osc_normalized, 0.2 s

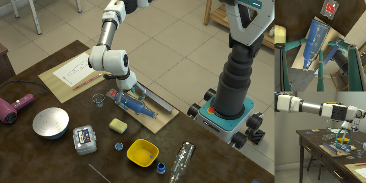R 563 -189 53, -29 0 -96, -96 1 29, 61, tips 0 -58 199, 34 19 200, -11 9 201. Camera 1181 463 1087, -47 -48 -74, -70 72 -3

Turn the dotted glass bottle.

[0.005, 0.003, 0.001, 0.006, 0.194, -0.013, 0.49, 0.000, 0.000, 0.000, 0.000, 0.000, 0.000, 0.012, -0.006, 0.001]
